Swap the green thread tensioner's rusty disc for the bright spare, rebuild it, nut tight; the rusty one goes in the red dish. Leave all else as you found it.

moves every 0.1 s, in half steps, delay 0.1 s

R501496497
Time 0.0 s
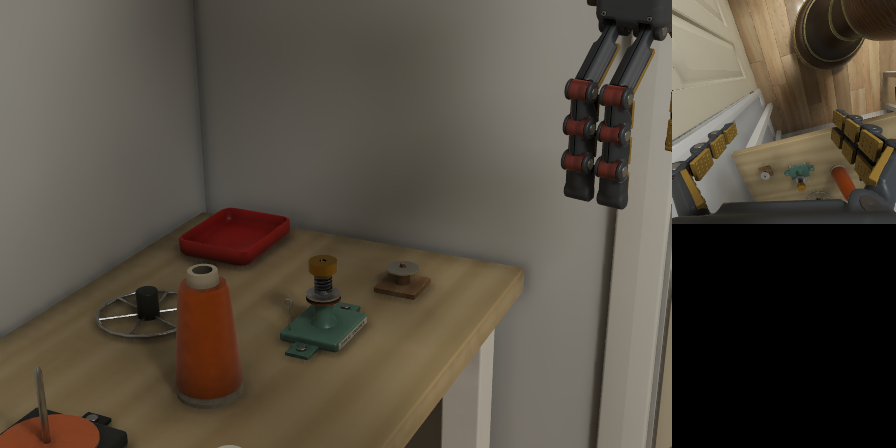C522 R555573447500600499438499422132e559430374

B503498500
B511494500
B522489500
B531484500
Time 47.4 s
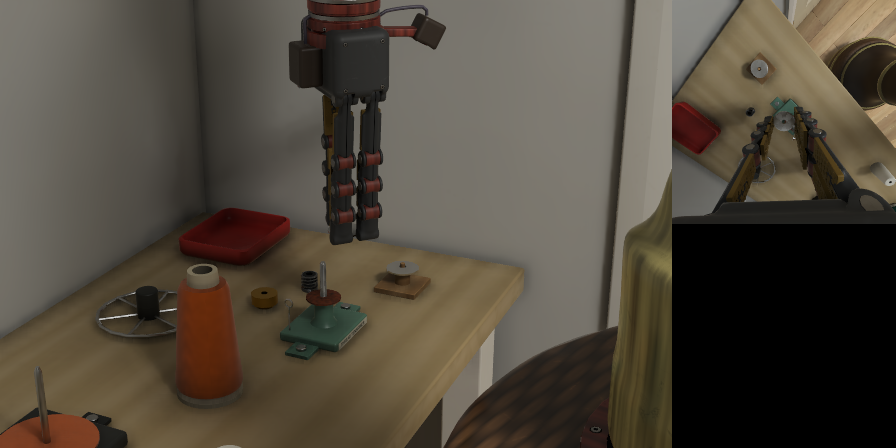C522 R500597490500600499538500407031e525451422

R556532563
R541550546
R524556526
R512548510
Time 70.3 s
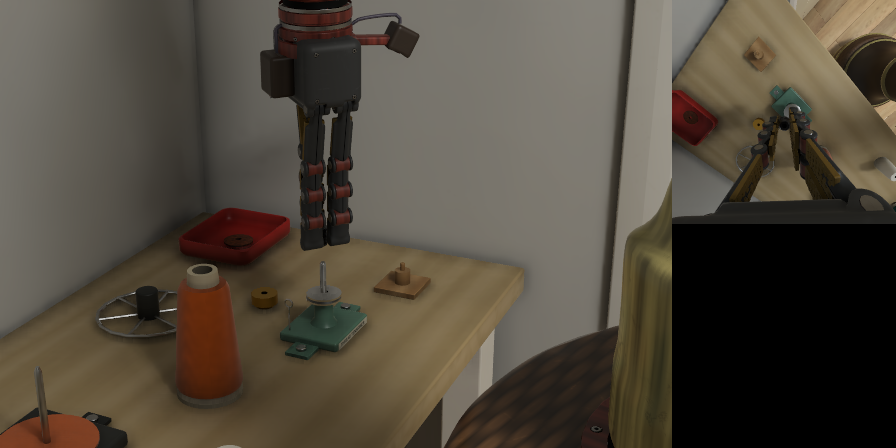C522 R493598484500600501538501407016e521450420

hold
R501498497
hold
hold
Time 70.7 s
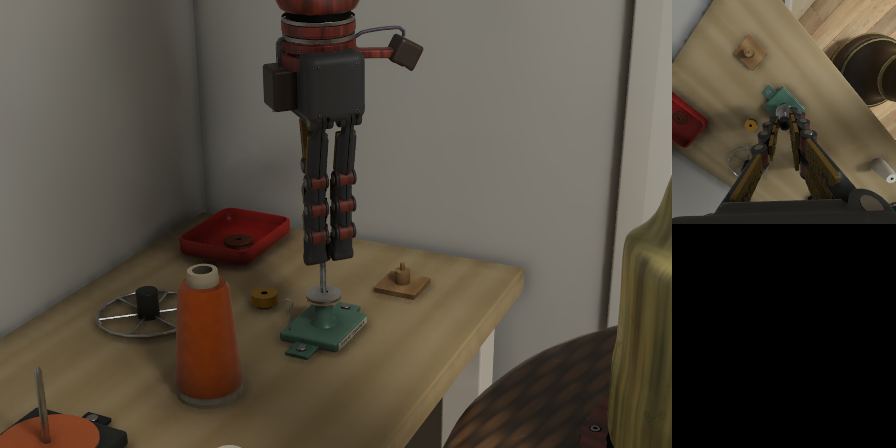C522 R493600482500600500538500407016e521450419

R501498497
R501502497
R501506497
R501508497
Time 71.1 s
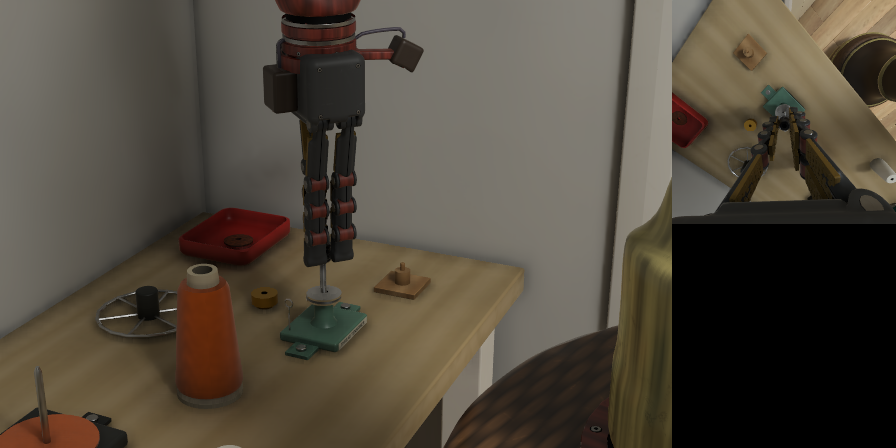C522 R493601482500600500538500407016e521451420

hold
hold
hold
hold
hold
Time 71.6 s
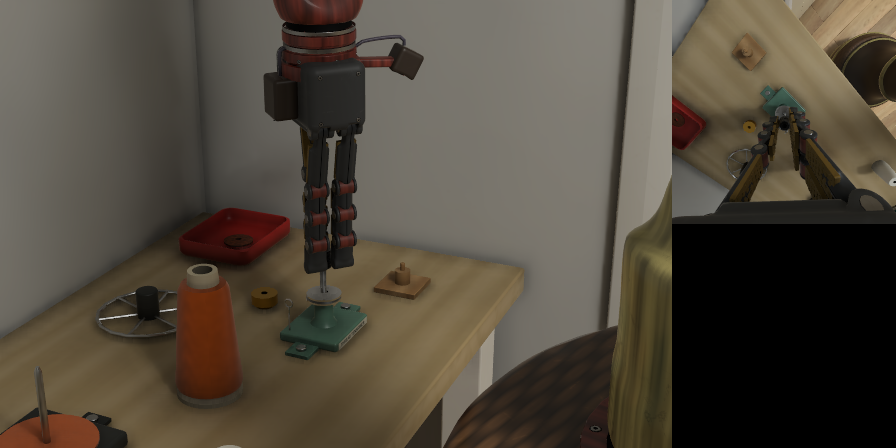C522 R494602482500600500538500407016e521451420

R499508498
R499518498
R501528497
R501528497500500500526
R500520496
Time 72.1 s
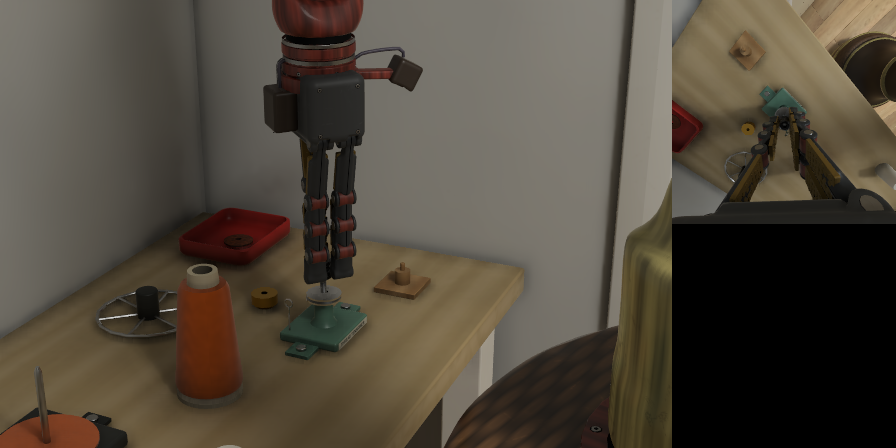C522 R493605482500600500538500407016e520454422

R501506497
hold
R501496497
hold
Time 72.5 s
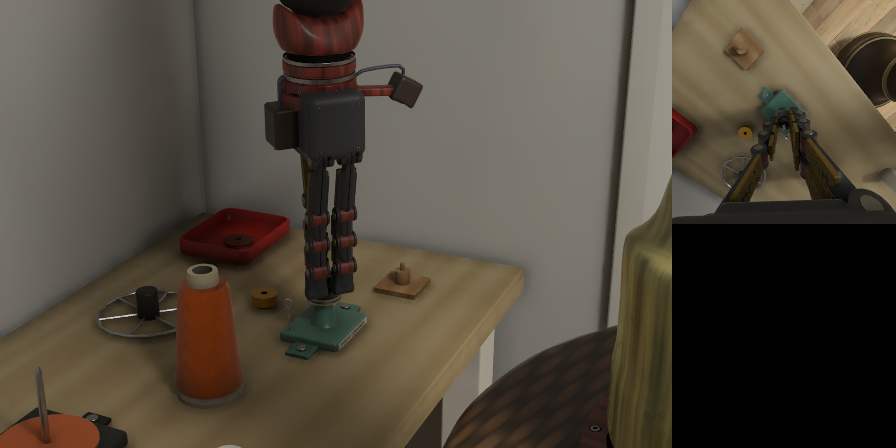C522 R494609482500600500538500407018e519455423

hold
hold
hold
hold
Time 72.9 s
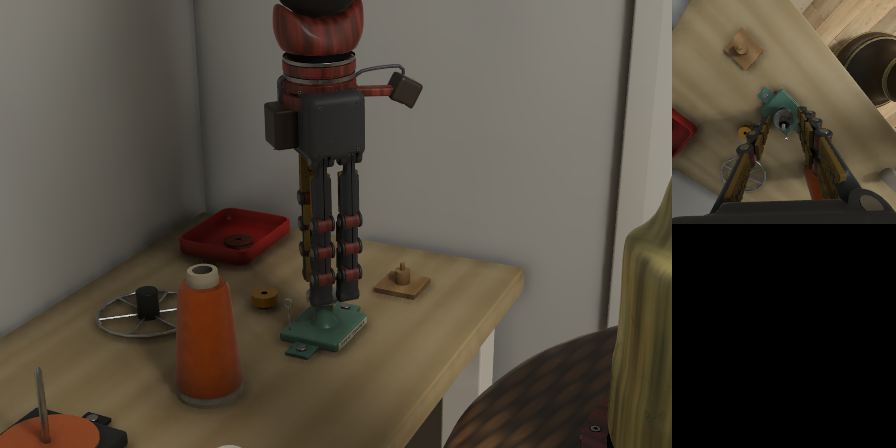C522 R493609482500600500538500407042e519455423

R501486497
R501472497
R499456498
R499450498500498500500
R487456509500484500500
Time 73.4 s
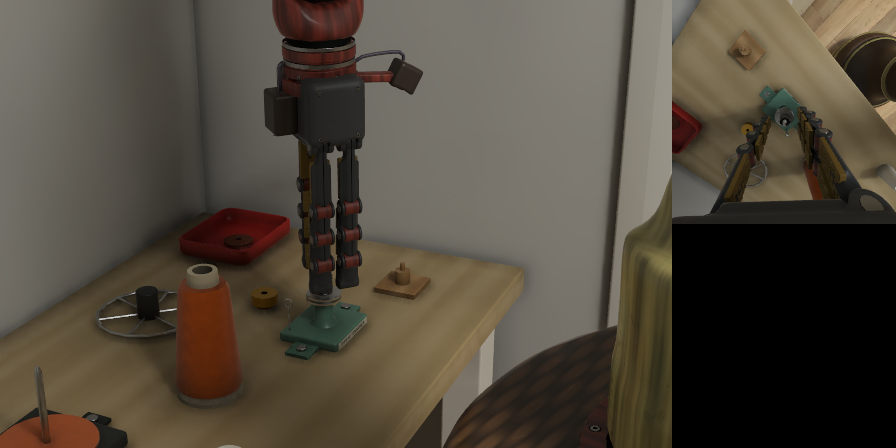C522 R493605482500600500538500407042e520453421

R473466522500468500500
R456480538500446500500
R449492546500430500500
R450510543500422500500
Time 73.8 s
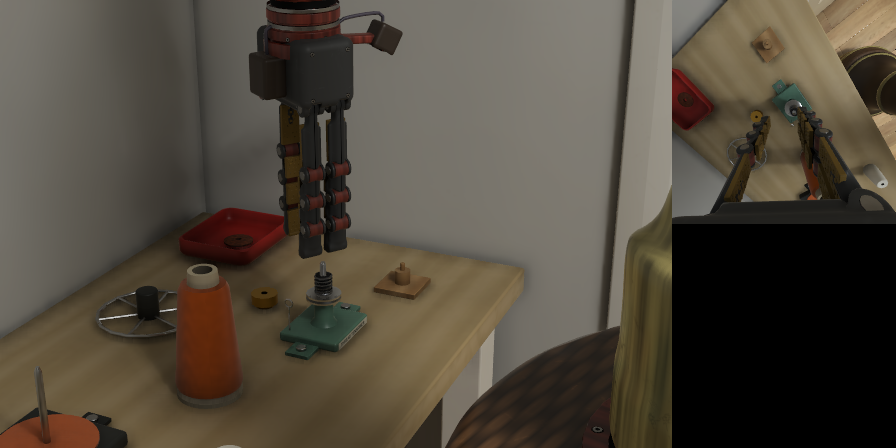C522 R489598486500600500556500417042e519452421

R458526537500428500500
R468548525502452499500
R478562518503480501500
R488560508
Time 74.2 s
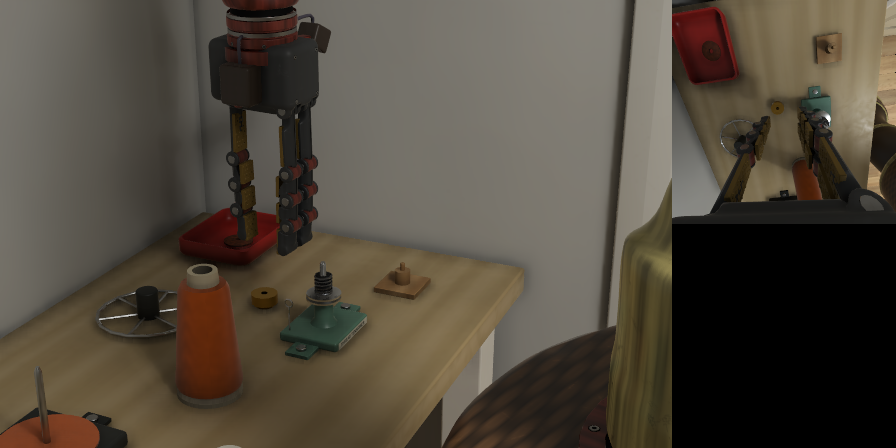C522 R480603495501600499587499451042e513460427

R496544502
R499520498
hold
hold
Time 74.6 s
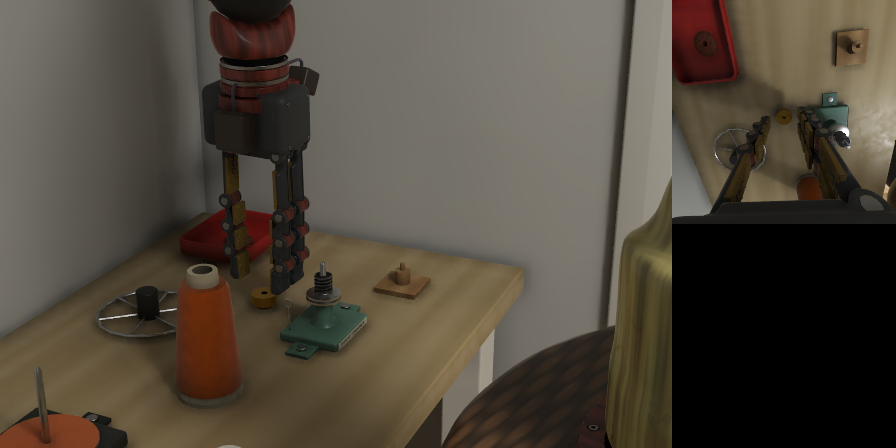C522 R478613496500600500588500452042e511467431

hold
hold
R501510497
R501522497
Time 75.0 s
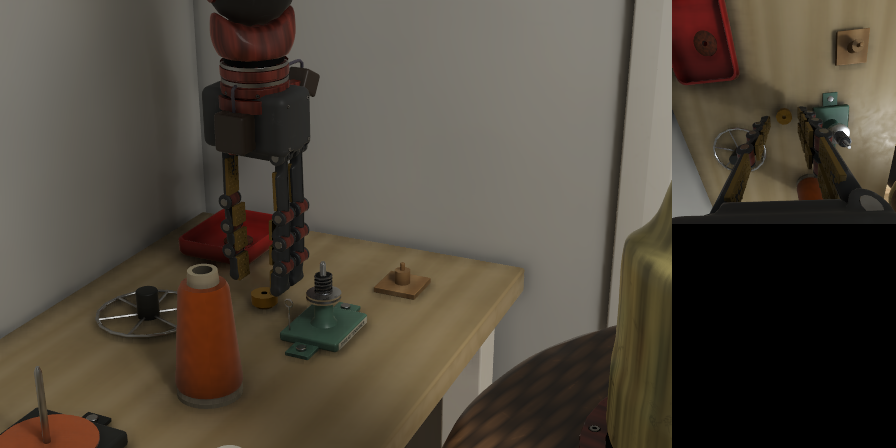C522 R478613496500600500588500452042e511467431

R501530497
R500526500
R501516497
hold
